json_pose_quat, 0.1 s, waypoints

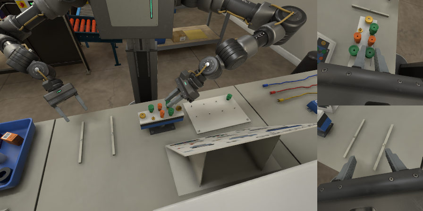R 470 -250 915, 53 55 -65, 71 -71 -1, 72. L 446 146 952, 17 -71 -68, -97 -23 0, 21. Camera 867 92 1429, -64 2 -76, 2 100 0
{"right": {"position": [0.470, -0.250, 0.915], "rotation": [0.166, -0.838, -0.346, -0.387], "gripper": 0.072}, "left": {"position": [0.446, 0.146, 0.952], "rotation": [0.248, 0.720, -0.567, 0.313], "gripper": 0.021}}

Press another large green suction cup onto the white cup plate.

{"right": {"position": [0.469, -0.250, 0.915]}, "left": {"position": [0.446, 0.146, 0.940], "rotation": [0.248, 0.720, -0.566, 0.316], "gripper": 0.000}}
